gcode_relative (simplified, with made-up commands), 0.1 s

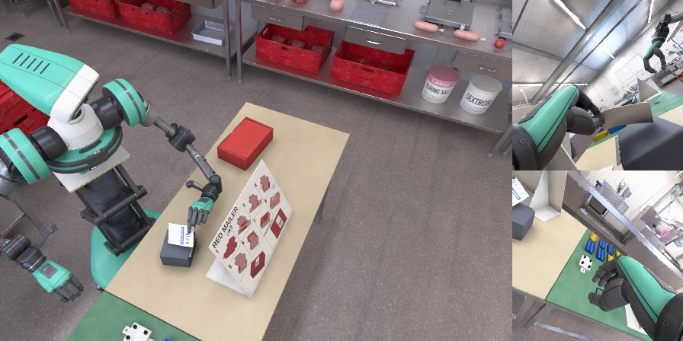R 478 -321 963, 20 5 -98, 94 26 21, 21, tips 15 29 125, 21 65 126, 4 65 125, -13 65 122, -27 67 109. L 565 83 948, 40 -77 -50, -23 45 -86, 0, tips 15 -40 124, 17 -51 125, 7 -45 63, -10 -43 56, -22 -42 51. Base. Camera 1218 -252 2119, -45 46 -77, 71 70 1

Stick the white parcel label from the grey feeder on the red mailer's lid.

T2 G91 G1 X-0.2 Y-0.1 Z14.0
